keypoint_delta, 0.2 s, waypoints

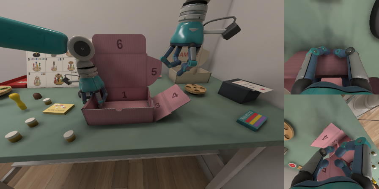R 118 89 294, -2 100 -1, -100 -2 -4, 4, tips 0 2 122, 19 0 91, 0 19 91, -19 0 91. L -188 236 325, 1 100 -1, -71 2 70, 12, tips 0 13 119, 13 0 120, 0 -12 118, -11 0 118. Base. Head -3 30. Camera 1108, 0 50 87, 100 0 0

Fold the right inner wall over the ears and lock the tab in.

R504492507508500499499501499t500499501i500500500m500500500r500500500 L499513499508500490492500506t500477483i465500468m500528477r528500476 B500500500
